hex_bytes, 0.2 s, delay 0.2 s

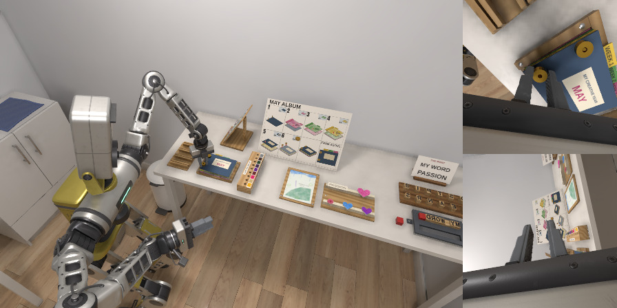R -93 848 515, 86 7 50, 0 99 -14, 23. L -160 1024 969, 0 100 0, 91 0 41, 20. Base. Camera 1079, -1 70 71, 100 2 0

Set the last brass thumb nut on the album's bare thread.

800800800800800800CAE7FE7FD806800800800FFF800800800
